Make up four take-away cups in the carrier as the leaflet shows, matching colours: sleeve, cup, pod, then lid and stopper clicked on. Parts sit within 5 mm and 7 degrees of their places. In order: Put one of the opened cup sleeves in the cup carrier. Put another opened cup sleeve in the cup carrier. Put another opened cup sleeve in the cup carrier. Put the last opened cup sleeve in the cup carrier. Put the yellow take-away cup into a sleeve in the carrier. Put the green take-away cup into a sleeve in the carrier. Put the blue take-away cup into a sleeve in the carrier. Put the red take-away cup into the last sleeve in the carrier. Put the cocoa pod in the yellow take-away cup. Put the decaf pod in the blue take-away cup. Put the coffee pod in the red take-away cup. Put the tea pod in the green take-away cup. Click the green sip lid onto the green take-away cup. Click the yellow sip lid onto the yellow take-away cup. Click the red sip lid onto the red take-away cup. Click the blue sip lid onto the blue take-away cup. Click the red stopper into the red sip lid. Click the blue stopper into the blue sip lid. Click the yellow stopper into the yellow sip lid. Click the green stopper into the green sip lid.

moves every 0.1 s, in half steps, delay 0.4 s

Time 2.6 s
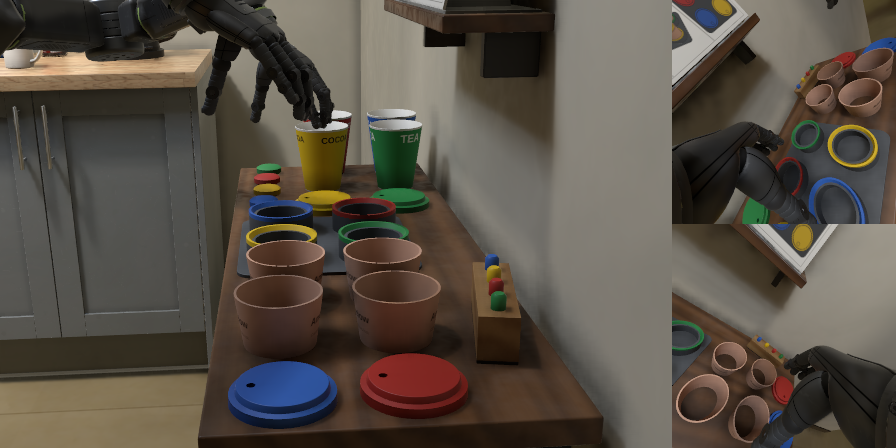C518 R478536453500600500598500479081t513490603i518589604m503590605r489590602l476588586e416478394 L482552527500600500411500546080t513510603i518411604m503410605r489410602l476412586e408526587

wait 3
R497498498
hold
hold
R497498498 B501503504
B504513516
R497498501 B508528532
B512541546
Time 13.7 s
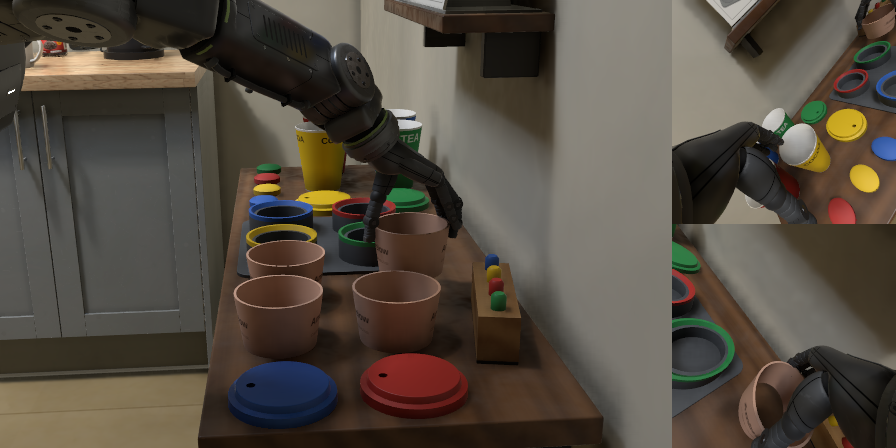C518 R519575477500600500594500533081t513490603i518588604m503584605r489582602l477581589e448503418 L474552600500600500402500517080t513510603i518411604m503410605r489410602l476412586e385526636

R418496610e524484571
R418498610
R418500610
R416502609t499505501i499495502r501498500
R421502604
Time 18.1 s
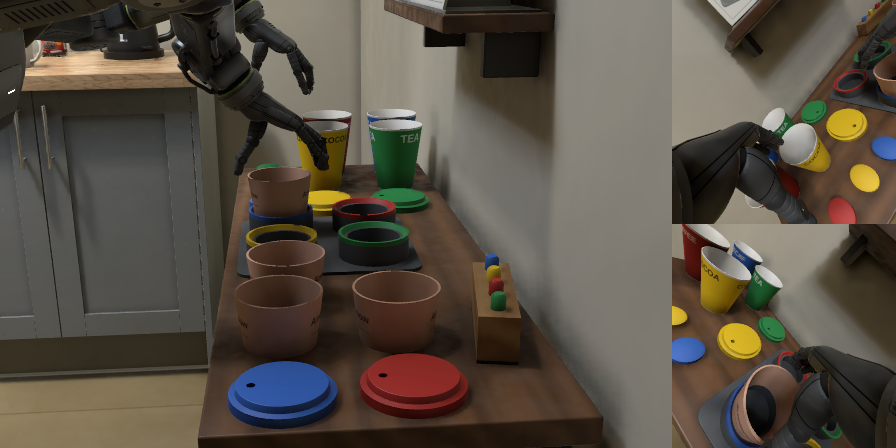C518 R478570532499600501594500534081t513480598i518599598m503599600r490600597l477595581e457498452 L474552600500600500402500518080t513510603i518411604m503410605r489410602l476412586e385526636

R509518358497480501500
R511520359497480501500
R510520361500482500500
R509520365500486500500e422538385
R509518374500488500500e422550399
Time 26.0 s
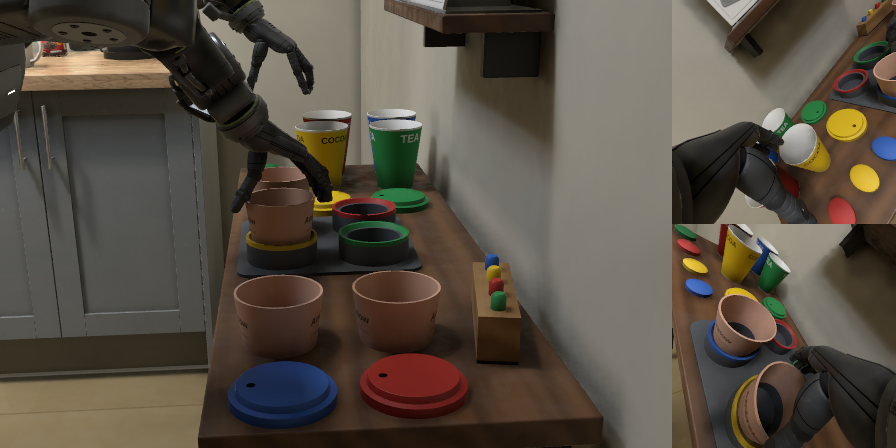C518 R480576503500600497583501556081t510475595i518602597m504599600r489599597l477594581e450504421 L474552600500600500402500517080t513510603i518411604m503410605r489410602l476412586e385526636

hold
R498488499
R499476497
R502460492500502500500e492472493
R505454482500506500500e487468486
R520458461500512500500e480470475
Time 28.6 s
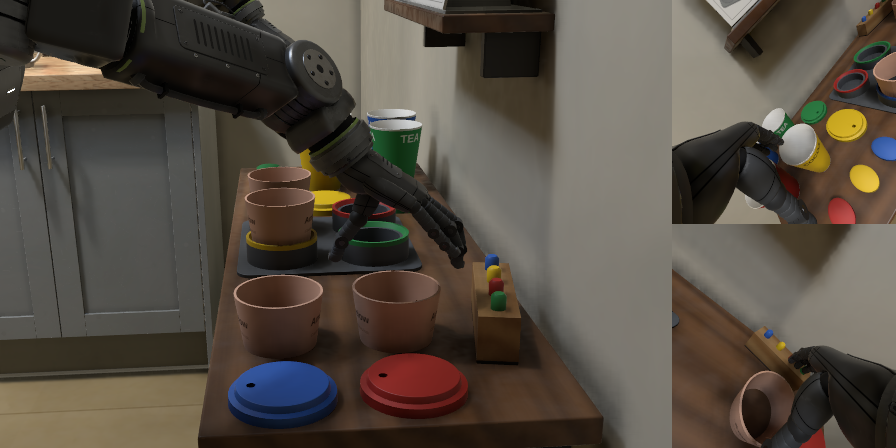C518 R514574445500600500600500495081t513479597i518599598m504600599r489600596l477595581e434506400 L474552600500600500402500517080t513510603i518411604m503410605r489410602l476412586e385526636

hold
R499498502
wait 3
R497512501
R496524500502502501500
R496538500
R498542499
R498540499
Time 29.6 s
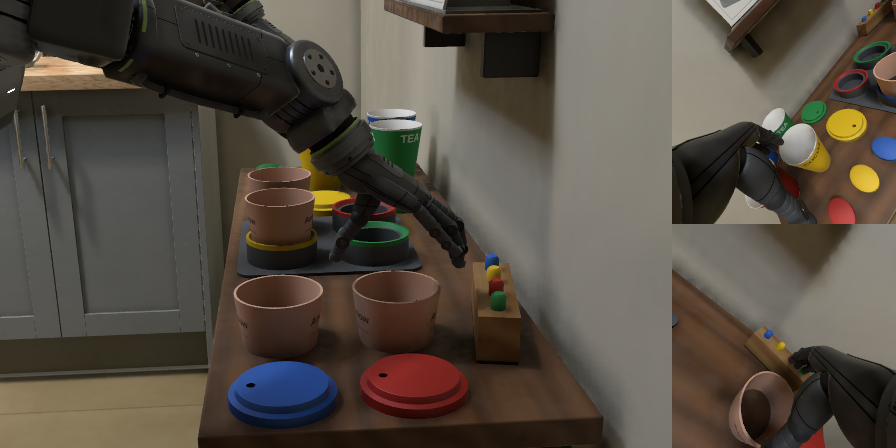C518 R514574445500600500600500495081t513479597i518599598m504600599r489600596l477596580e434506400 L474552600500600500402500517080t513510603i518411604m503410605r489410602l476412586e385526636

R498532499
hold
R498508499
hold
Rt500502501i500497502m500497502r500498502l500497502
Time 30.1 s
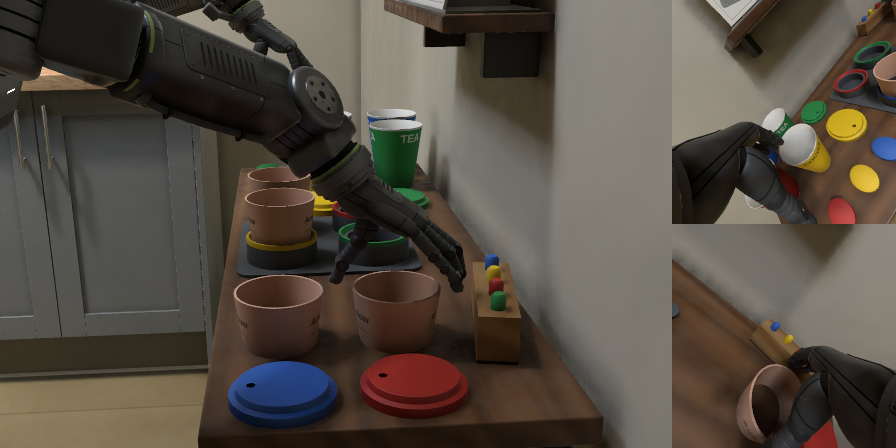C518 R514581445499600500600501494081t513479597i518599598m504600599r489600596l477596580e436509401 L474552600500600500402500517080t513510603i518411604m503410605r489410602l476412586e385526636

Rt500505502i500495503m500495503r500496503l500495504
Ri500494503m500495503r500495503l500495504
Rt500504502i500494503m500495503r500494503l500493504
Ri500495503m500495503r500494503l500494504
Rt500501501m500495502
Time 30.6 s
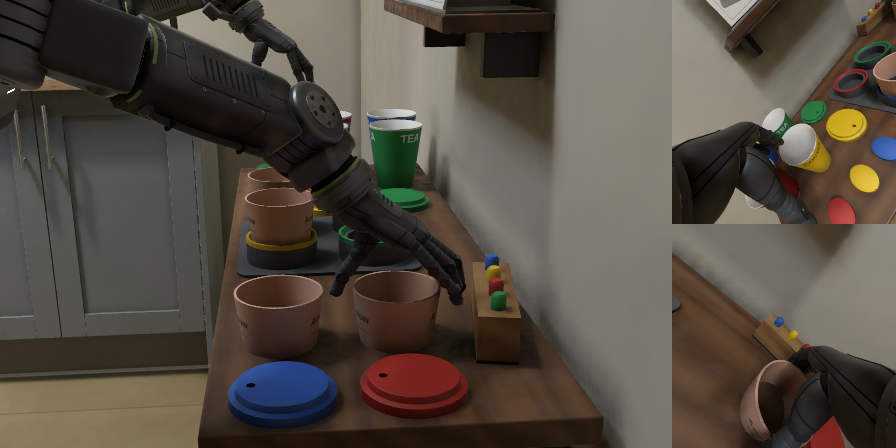C518 R514583445500600500600500494081t513479597i518599599m504600599r489600596l477595580e436510401 L474552600500600500402500517080t513510603i518411604m503410605r489410602l476412586e385526636

Rt500502501i500496502m500495502r500496502l500499501
Rt500503502i500495502m500495501r500496501l500499501
Ri500499500r500496501l500497502
Rt500499500m500494501r500494500
Rm500495500r500495500l500497502
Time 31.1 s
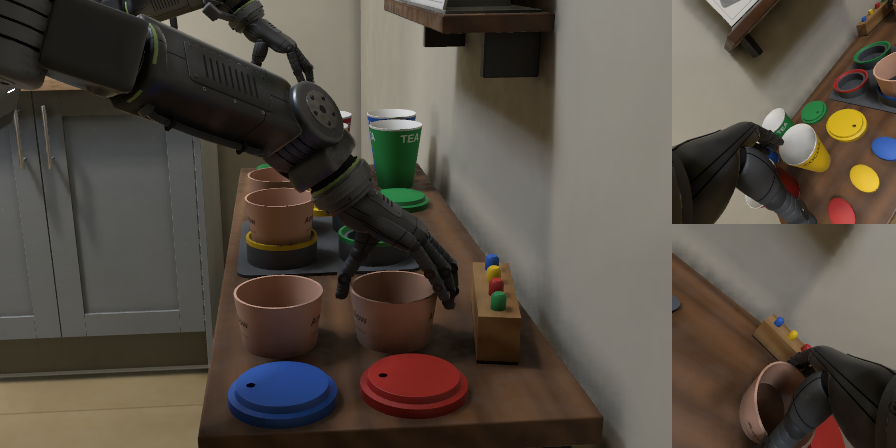C518 R514583445500600500600500494081t513485600i518591603m504592604r489592601l477586587e436510401 L474552600500600500402500517080t513510603i518411604m503410605r489410602l476412586e385526636

Rm500495500r500495500l500496502
Rm500496500r500495500l500496502
Rt500501500i500501500m500495500r500495500
Rr500495500l500496501
Rt500507503i500498501m499500500r500499500l500502499
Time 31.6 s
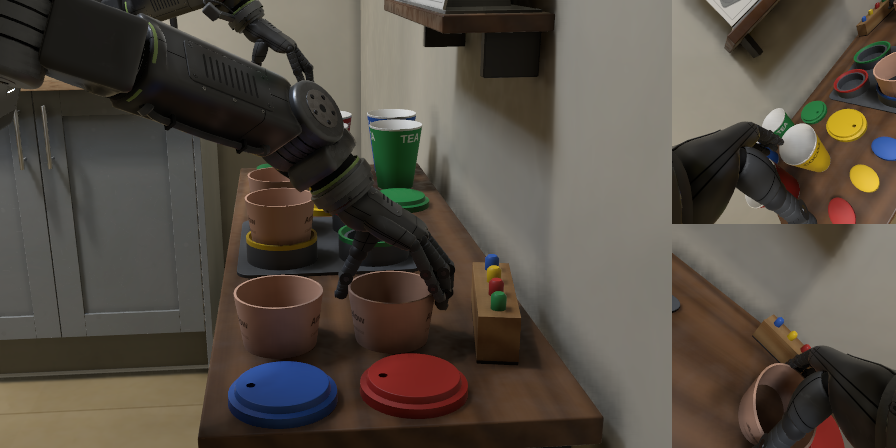C518 R514583445500600500600500494081t513483600i518589604m504584606r489584602l477582589e436510401 L474552600500600500402500517080t513510603i518411604m503410605r489410602l476412586e385526636

Rt499512504i500495502m500499500r500501500
Rt499516505i500493502m500498500r500501500
Rm500496500r500498500
Rt499510502i499493502m500494500r501496501
Rm500493500
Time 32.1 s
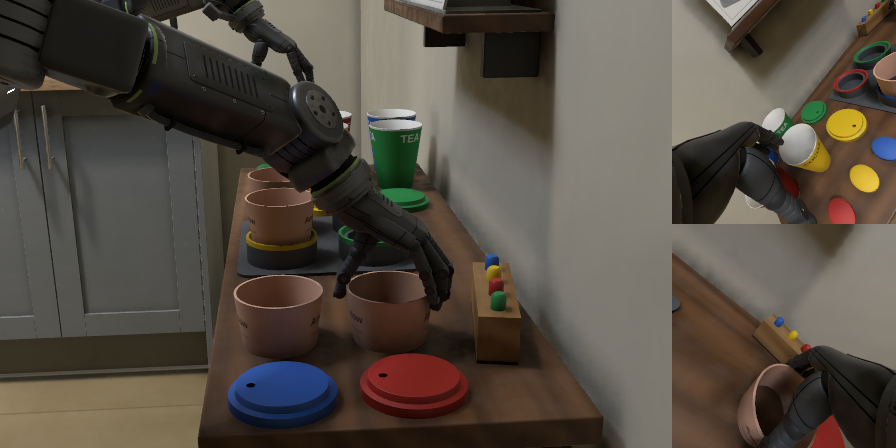C518 R514583445500600500600500494081t513482600i518589604m504581605r489579602l477576591e436510401 L474552600500600500402500517080t513510603i518411604m503410605r489410602l476412586e385526636

hold
hold
R498490499
R499478502
R497462517
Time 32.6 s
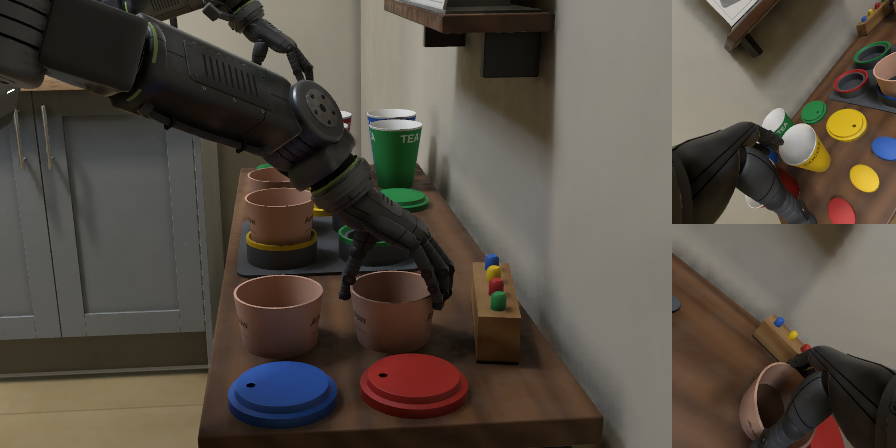C518 R514583445499600500600501494081t513489603i518588604m503583605r489581602l477580590e436510401 L474552600500600500402500517080t513510603i518411604m503410605r489410602l476412586e385526636

R496452536t497506501i500492502m501493500r500497500
R494450568e523470529
R494456593
R493464613
R492470624
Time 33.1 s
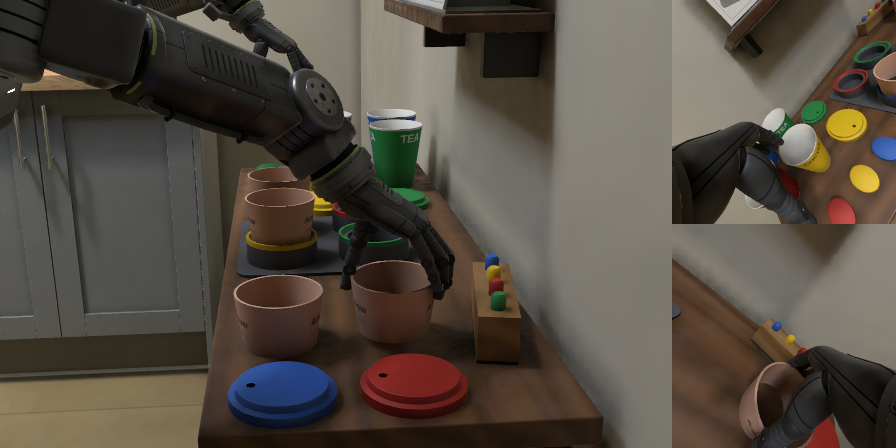C518 R514580446500600500600501494081t514489603i517589604m503583605r489581602l477580590e436509401 L474552600500600500402500517080t513510603i518411604m503410605r489410602l476412586e385526636

R492476629t496506501r501496501
R492480629
R491484630
R489486629
R490490623501500498500
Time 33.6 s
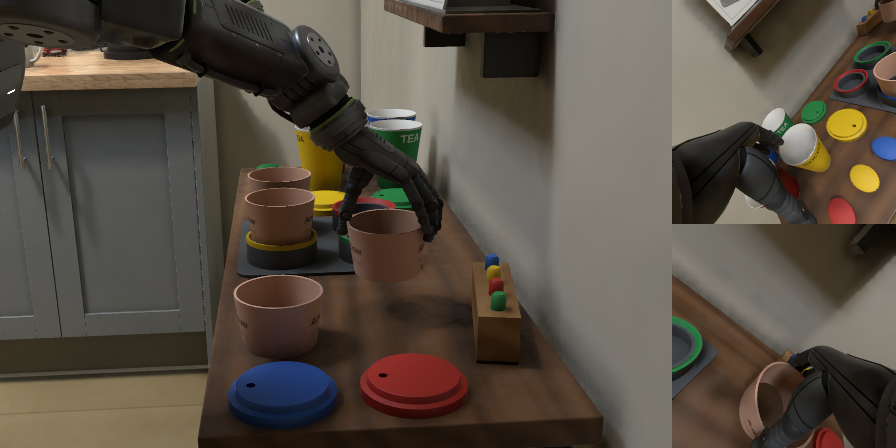C518 R513571467500600500600500494081t513489603i518587605m504584605r489582602l477580590e443504410 L474552600500600500402500517080t513510603i518411604m503410605r489410602l476412586e385526636

R492492612e530494593
R493494590
R494496563t498506501m500492501r500497500
R496498535
R497498514
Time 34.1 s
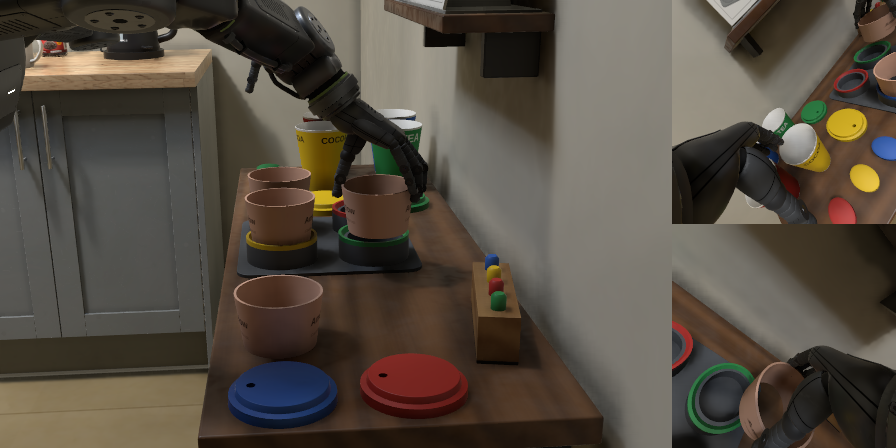C518 R512569495500600500600500494081t512489603i518587605m504584605r490582602l477580590e453502429 L474552600500600500402500517080t513510603i518411604m503410605r489410602l476412586e385526636

hold
hold
hold
Rt499506501r500496501
hold
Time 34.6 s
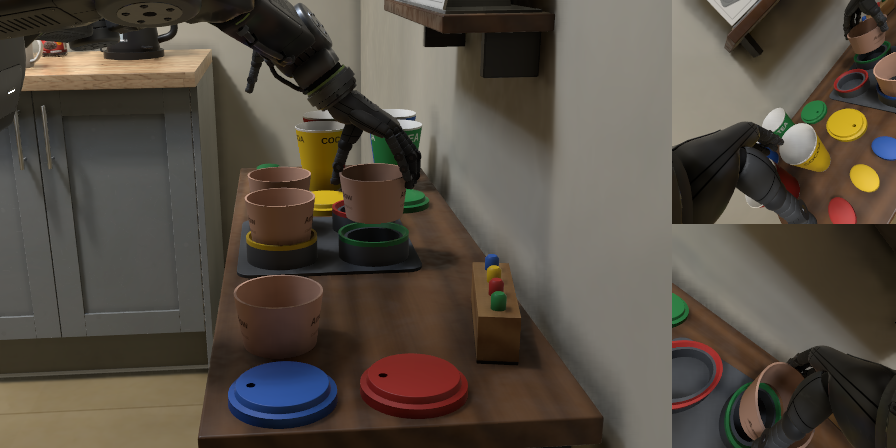C518 R511568506500600500600500494081t512489603i518587605m504584606r489582602l477580590e456502440 L474552600500600500402500517080t513510603i518411604m503410605r489410602l476412586e385526636

hold
R498500495
hold
hold
R499498497
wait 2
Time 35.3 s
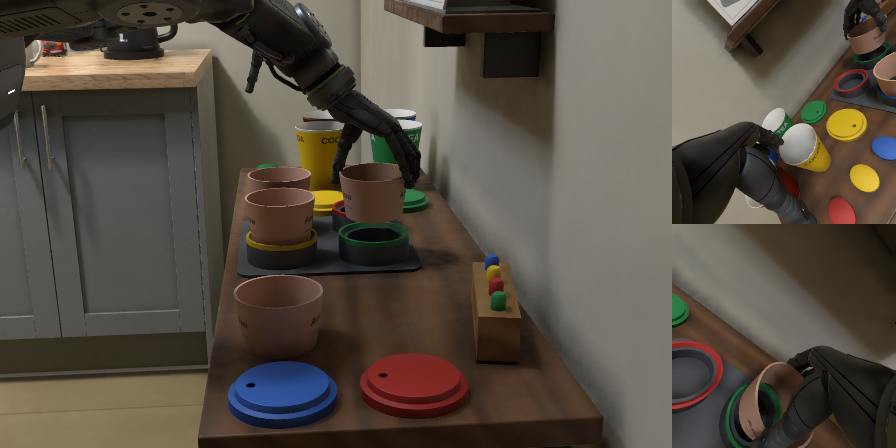C518 R511568506500600500600500494081t513489603i518587605m504584606r489582603l477580590e456502440 L474552600500600500402500517080t513510603i518411604m503410605r489410602l476412586e385526636

R497504501496500500500i500493502r501497500
R497510501493500501500
R497524501492500502500
R498534499495500502500
R497536498
R497530498t499504501i499495502m500494500r500498500
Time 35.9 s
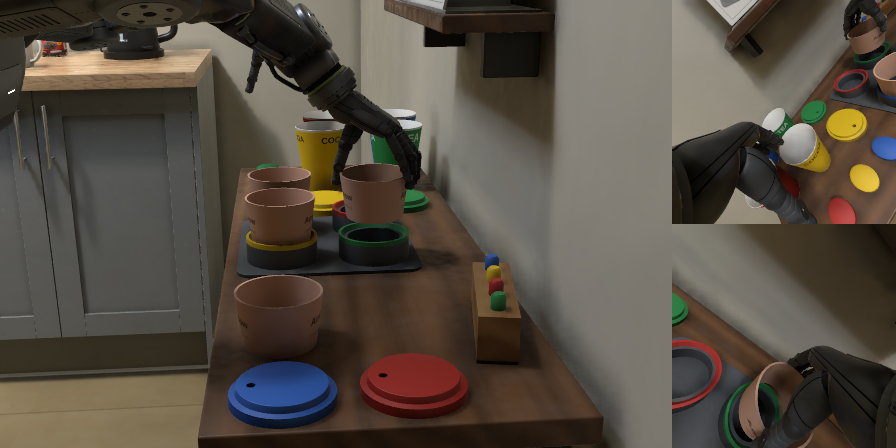C518 R511569506500600499600500494081t513489603i518587605m504584606r489582603l477580590e456502440 L474552600500600500402500517080t513510603i518411604m503410605r489410602l476412586e385526636

Rt500501500i500498500m500498500r500499500
R498506499t500499500i500500501m500501500r500501500
Ri500501500m500502500r500502500l500501500
Rt499499500i500502500m500502500r500502500l500502499
Rt500499500i500502500m500502500r500503500l500503499
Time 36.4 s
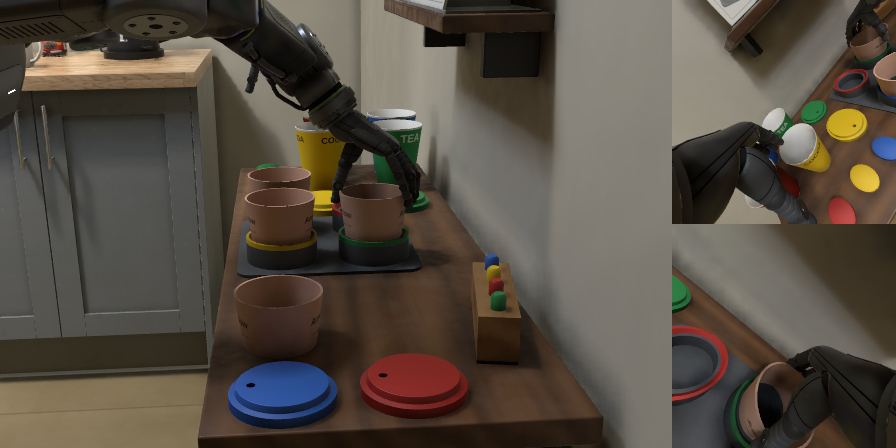C518 R511575506499600496600501494081t513489603i518589604m504584606r489582602l477580590e457505443 L474552600500600500402500517080t513510603i518411604m503410605r489410602l476412586e385526636

Rt500497499i500503498m500505499r500507500l500505497
Rt500494496i500510494m500511496r500512496l500511494
Rt500492494i500511492m500512494r500512495l500513491
Rt499495496i499506496r500509495
Rt499500499i499500499
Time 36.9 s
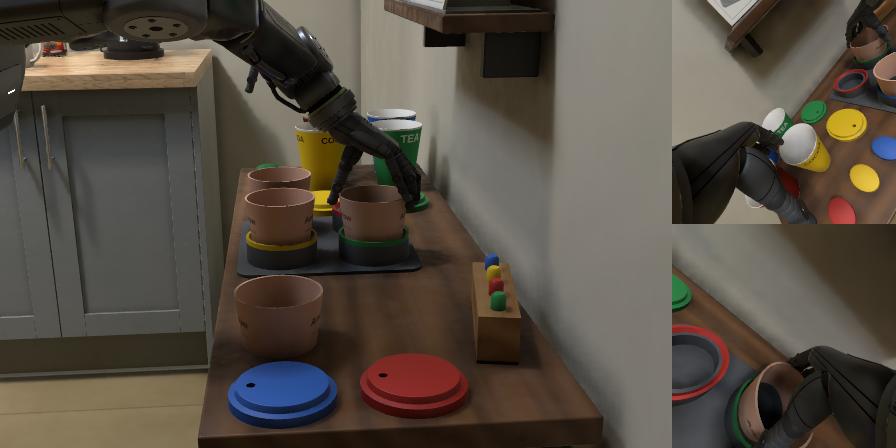C518 R511575506499600496600501494081t513484601i518592603m504587605r489585602l477581589e457505443 L474552600500600500402500517080t513510603i518411604m503410605r489410602l476412586e385526636

Rt499502501i500498501
Rt500502501i500498501
hold
Rl499503498
hold
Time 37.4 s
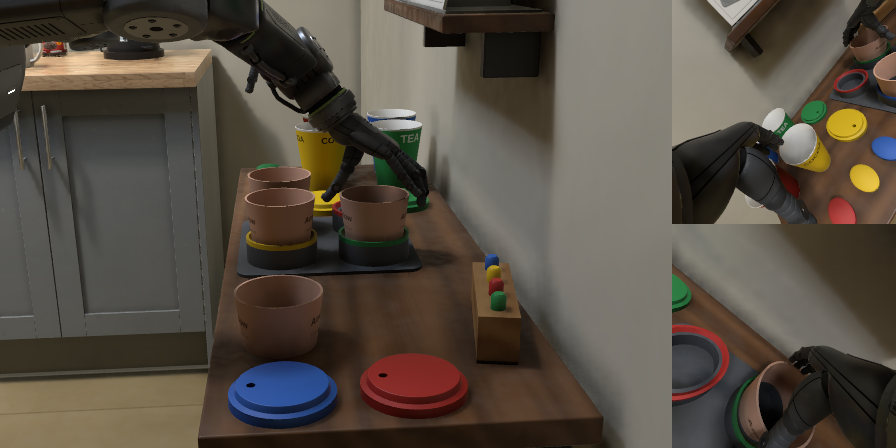C518 R511576506499600496600501494081t512478598i517600597m503599600r489599597l477593582e457505443 L474552600500600500402500517080t513510603i518411604m503410605r489410602l476412586e385526636

Rl499503497
hold
hold
R499488497
R497476496l499503498
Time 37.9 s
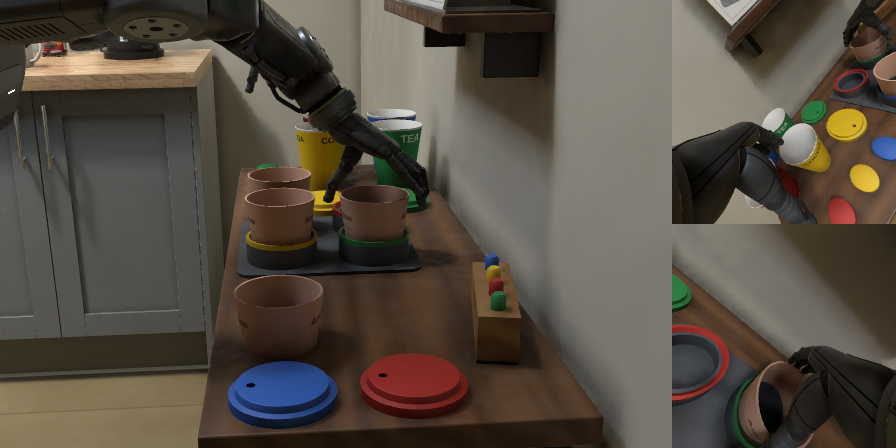C518 R511575506499600496600501494081t512480598i518598598m503599599r489599597l477595581e457505443 L474552600500600500402500517080t513510603i518411604m503410605r489410602l476412586e385526636

R496460491
R490452481
R481456457l500501499
R469468432i500501500r500501499l500501499
R459486406502500501500
R451498387
R448508377502500501500
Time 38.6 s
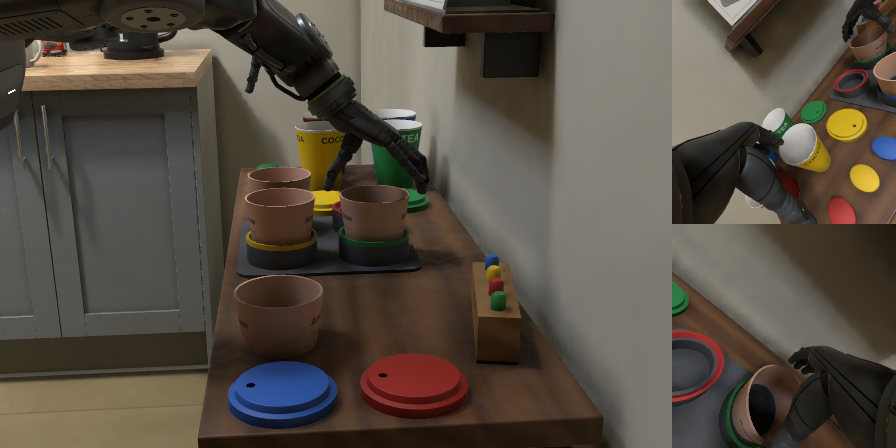C518 R511570505499600496600500494081t512479598i518598598m503599599r489599597l476596580e457502441 L474552600500600500402500518080t513510603i518411604m503410605r489410602l476412586e385526636

R447512374503500499500
R446516376
R444518375502500501500
R444520375502500501500e412518395
R446520376
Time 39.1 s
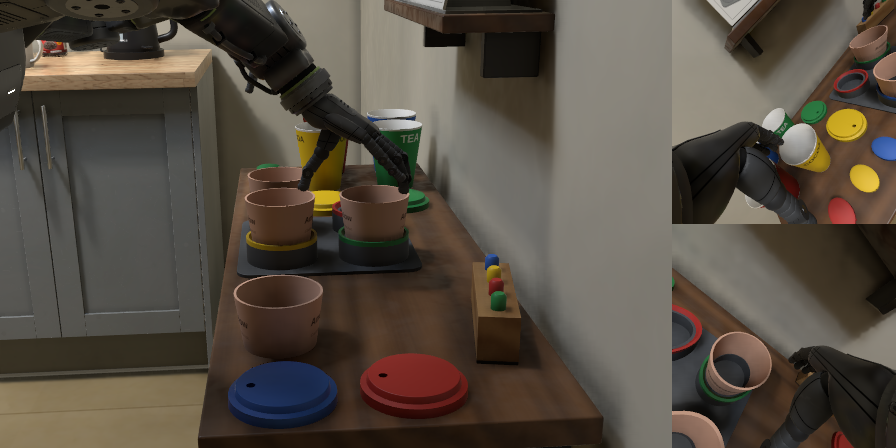C518 R503567486500600497600500494081t512479598i518600598m503599599r489600596l476596580e449499422 L474552600500600500402500518080t513510603i518411604m503410605r489410602l476412586e385526636

R448520381502500501500
R452518393e398542420
R461514414
R472510436
R484506463
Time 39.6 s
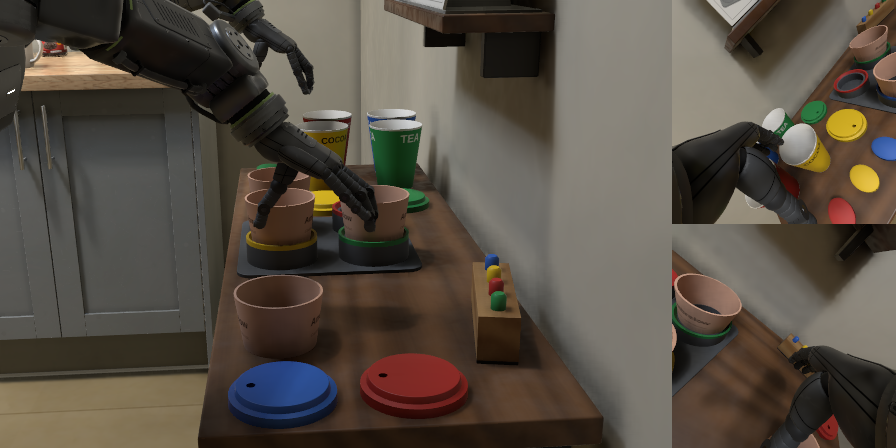C518 R492571460501600499600499495081t512479598i518600598m503599599r489600596l476596580e432503398 L474552600500600500402500518080t513510603i518411604m503410605r489410602l476412586e385526636

R491502483
hold
hold
hold
hold
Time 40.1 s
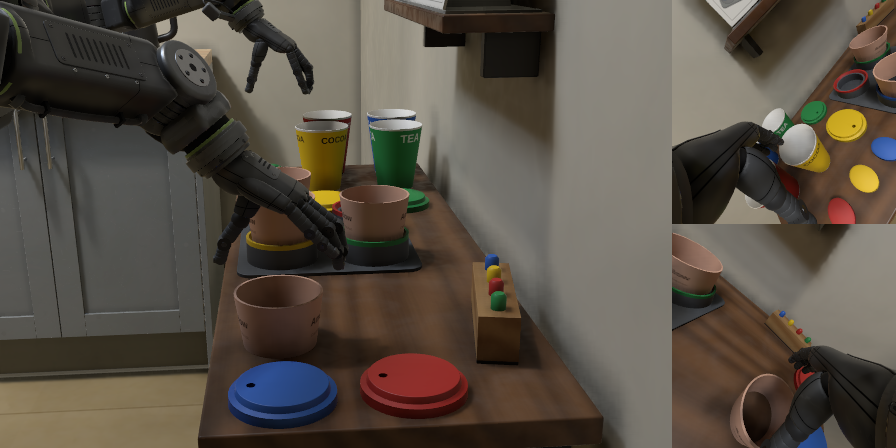C518 R484574443500600500600500495081t512479598i518600598m503599599r489600596l476596580e415510386 L474552600500600500402500517080t513510603i518411604m503410605r489410602l476412586e385526636

hold
R499500502
hold
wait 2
R498510499502500501500
R498522499
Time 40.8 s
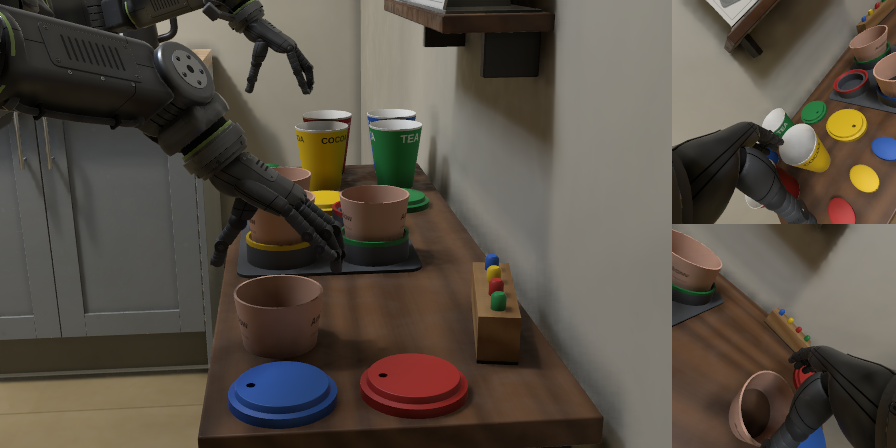C518 R484574443500600499600500495081t512479598i518600598m503599599r489600596l476596580e414510386 L474552600500600500402500517080t513510603i518411604m503410605r489410602l476412586e385526636

R498538499
R498544499
R498542499
R498532499501500498500
R498518499
hold
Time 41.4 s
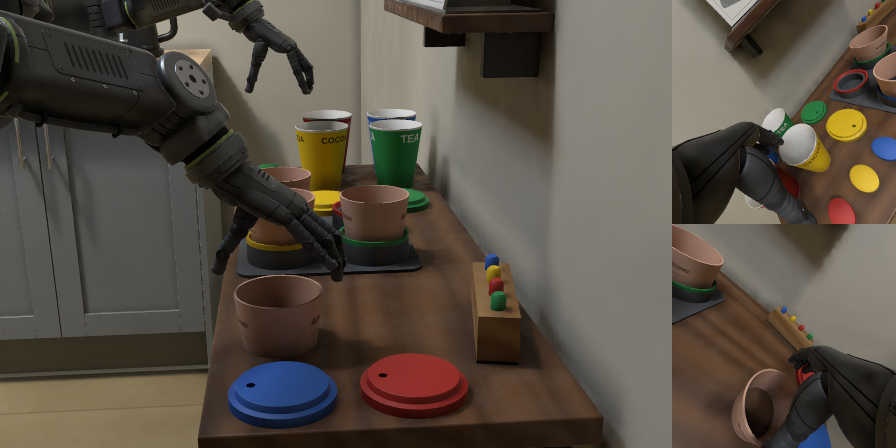C518 R484577443500600500600500495081t512479598i518600598m503599599r489600596l476596580e415511386 L474552600500600500402500517080t513510603i518411604m503410605r489410602l476412586e385526636

hold
R498500499t500502501i500496502m500498502r500498502l500493505
Rt500505503i500494504m500495503r500496503l500490507
Rm500495503r500495503l500491506
Ri500495503m500494503r500494503l500496503
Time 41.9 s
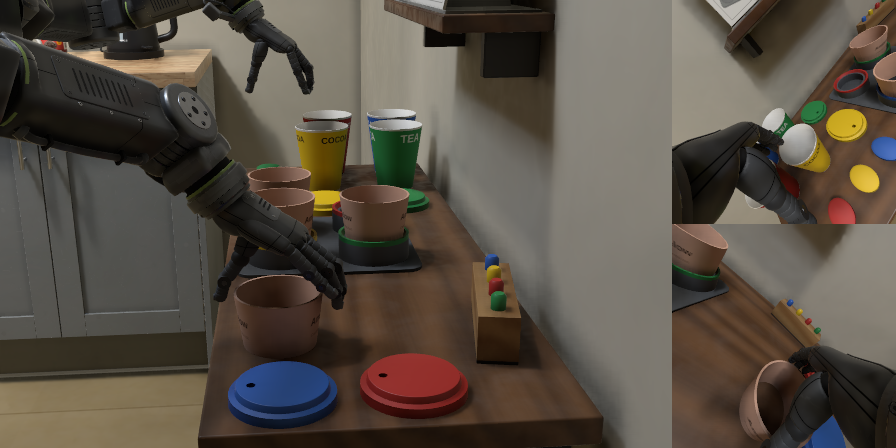C518 R484583443500600500600500495081t512479598i518600598m503599599r489600596l476596580e417513387 L474552600500600500402500517080t513510603i518411604m503410605r489410602l476412586e385526636

Rt500502501i500493504m500495503r500494503l500495502
Rt500507503i500493503m500495503l500496502
Rt500508503i500496501m500495501r500496502l500499501
Rt501503501i500499500m500495500r500496501l500503499
Rm500495500r500496501l500498501
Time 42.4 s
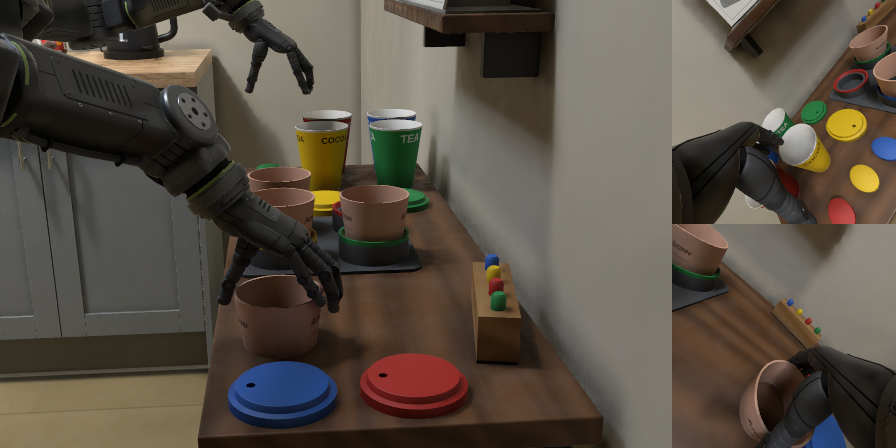C518 R484583443500600500600500495081t512484601i518594602m503594603r489595599l477584588e417513387 L474552600500600500402500517080t513510603i518411604m503410605r489410602l476412586e385526636

Rm500494500r500494500l500496502
Rt500503501m500494500r500495500l500496502
Rm500494500r500495500l500496502
Rt500504501i500497501m500499500r500496500l500503499
Rt500509503i500495502m500499501
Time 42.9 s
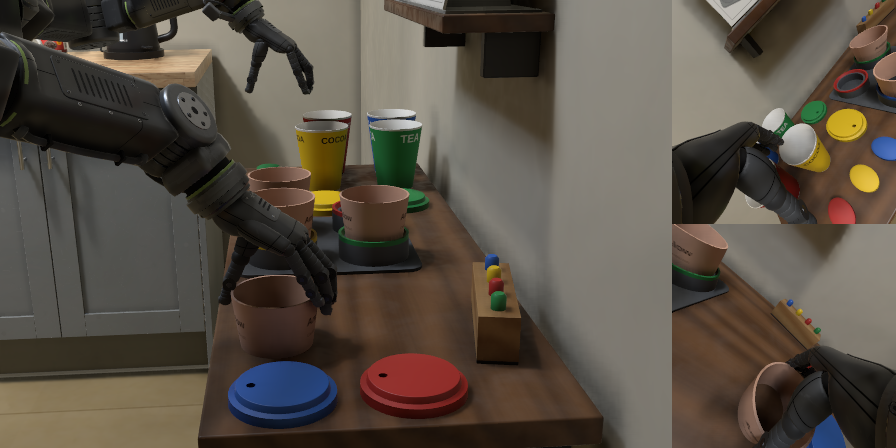C518 R484583443500600500600500495081t513484601i518591603m504586605r489588602l477582589e417513387 L474552600500600500402500517080t513510603i518411604m503410605r489410602l476412586e385526636

Rt499514504i500492503m500497501r500499500
Rt499514504
Rm500496500
Rt501514503r500499500
hold
